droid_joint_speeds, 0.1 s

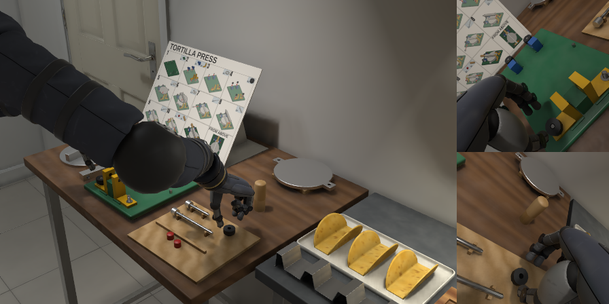R joints 42 56 -79 95 22 -43 67, 521 -292 55, 0 0 -100, 100 1 0, 36, tips 15 21 124, 24 73 125, 6 72 125, -10 40 67, -22 39 59. L joints 7 26 -48 116 -3 -73 44, 408 76 83, 0 0 -100, -98 20 0, 31, tips 16 -24 124, 24 -70 126, 6 -70 125, -10 -41 63, -21 -39 58. Torso joints 921. Base. Camera -102 -989 699, 59 66 -46, 75 -66 0

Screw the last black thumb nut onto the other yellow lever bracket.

[0.00, 0.00, 0.00, 0.01, -0.01, -0.01, 0.00, 0.63, 0.000, 0.000, 0.000, 0.000, 0.000, 0.000, 0.000, 0.000, 0.000, 0.000, 0.000, 0.000, 0.000, 0.000, 0.000, 0.45, 0.34, 0.22, -0.05, 0.93, 0.19, -0.60, 0.67, 0.000, 0.000, 0.000, 0.000, 0.000, 0.000, 0.000, 0.000, 0.000, 0.000, 0.000, 0.012, 0.000, 0.000, 0.000, -0.001, 0.000, 0.000, 0.00]
